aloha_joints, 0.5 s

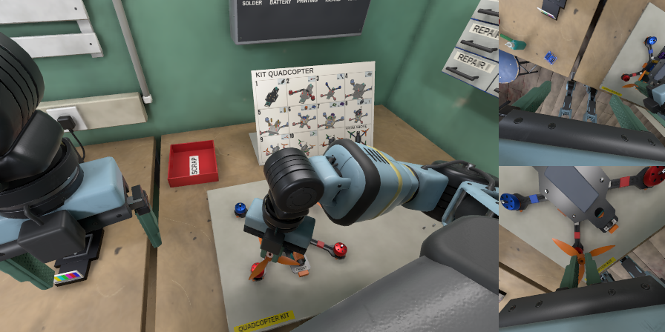R joints 75 46 -63 133 72 -100 124, 353 -169 917, 2 9 -100, -72 -69 -8, 13. L joints 109 22 -65 118 -80 112 -82, 360 68 1097, 0 0 -100, 0 -100 0, 110. Torso joints 450. Base. Head -25 43. Camera 163 -35 1370, 66 -31 -68, -42 -91 0
[1.901, 0.387, -1.140, 2.068, -1.403, 1.954, -1.435, 1.00, 1.311, 0.809, -1.095, 2.316, 1.250, -1.749, 2.170, 0.12, 0.450, 0.000, 0.000, 0.000, -0.435, 0.752]

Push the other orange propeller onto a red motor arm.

[1.901, 0.388, -1.138, 2.069, -1.402, 1.953, -1.436, 1.00, 1.405, 0.695, -1.261, 2.240, 1.214, -1.771, 2.173, 0.00, 0.450, 0.000, 0.000, 0.000, -0.434, 0.753]
